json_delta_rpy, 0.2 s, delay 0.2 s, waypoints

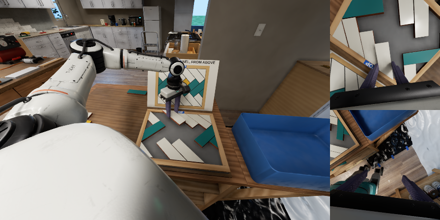R 300 -223 308, 0 0 -100, 0 -100 0, 128. L 477 359 62, 0 0 -100, -100 9 0, 47. Base. Head 46 42. Camera 129 60 493, 52 53 -67, 72 -70 0

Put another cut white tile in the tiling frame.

{"right": {"position": {"x": -0.3, "y": 0.0, "z": 0.1}}, "left": {"position": {"x": 0.3, "y": 0.1, "z": -2.6}, "rotation": {"roll": -0.1, "pitch": -0.2, "yaw": 0.0}, "grip": 0.29}, "head": {"pan": -0.3, "tilt": 0.0}}
